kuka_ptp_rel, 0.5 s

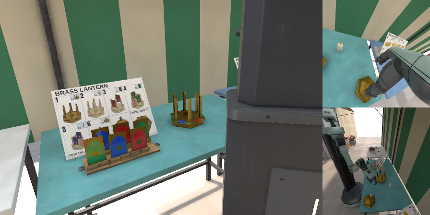R joints 2 23 115 4 -102 -5, 648 17 1061, -1 0 -100, 100 9 -1, 101, tips 20 -4 149, 30 115 152, 8 117 150, -13 49 80. Torso joints 709. Base. Camera -468 139 1240, 90 28 -33, 28 -96 -6

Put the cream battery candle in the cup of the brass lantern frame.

PTP_REL {A1 -10.30, A2 2.89, A3 -13.58, A4 -4.47, A5 10.59, A6 4.58}
GRIP(86.6)
SET_thumb({thumb_x 0.1, thumb_y 6.9, thumb_z 0.3})
SET_index({index_x -0.7, index_y -9.9, index_z 0.4})
SET_middle({middle_x -0.1, middle_y -8.3, middle_z 0.0})
